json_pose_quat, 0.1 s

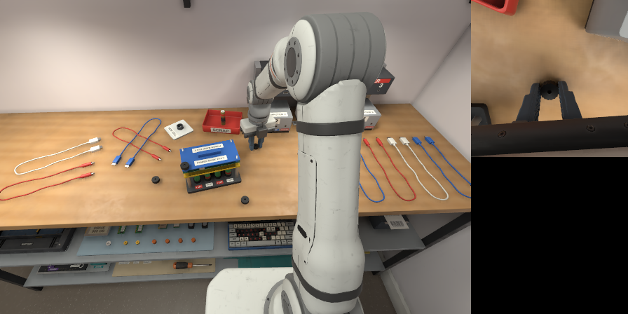R 570 66 15, 1 -1 -100, 33 -94 1, 24. Base. Camera 2 149 582, 67 -1 -74, -1 -100 0
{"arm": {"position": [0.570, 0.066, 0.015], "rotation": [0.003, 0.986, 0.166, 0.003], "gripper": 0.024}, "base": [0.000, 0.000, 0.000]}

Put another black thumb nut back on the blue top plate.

{"arm": {"position": [0.570, 0.066, 0.021], "rotation": [0.003, 0.984, 0.177, 0.003], "gripper": 0.018}}
